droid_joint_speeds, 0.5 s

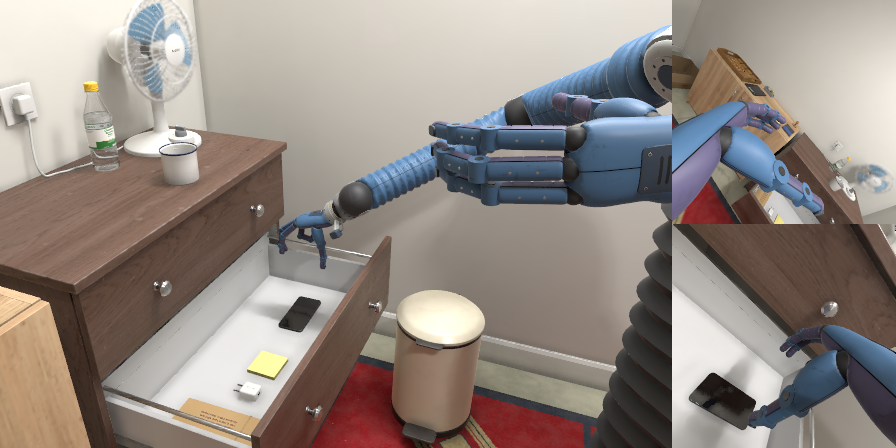R joints -24 62 9 93 13 -43 73, 505 -846 564, 15 -15 -98, 69 -69 21, 102, tips 15 -17 141, 23 100 143, 6 100 142, -9 31 70. L joints 40 13 -15 134 43 -75 97, 607 -8 1180, 12 -99 -9, -99 -13 10, 116, tips 15 27 139, 23 -111 142, 6 -111 142, -11 -111 137. Torso joints 315. Camera 921 355 1315, -35 -82 -46, -92 39 0

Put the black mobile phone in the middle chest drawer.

[-0.37, -0.20, 0.53, 0.48, -0.47, -0.14, 0.11, 0.12, 0.000, 0.000, 0.000, 0.000, 0.000, 0.000, 0.000, 0.000, 0.000, 0.000, 0.000, 0.000, 0.00, 0.00, 0.00, 0.00, 0.00, 0.00, 0.00, 0.00, 0.000, 0.000, 0.000, 0.000, 0.000, 0.000, 0.000, 0.000, 0.000, 0.000, 0.000, 0.000, 0.002]
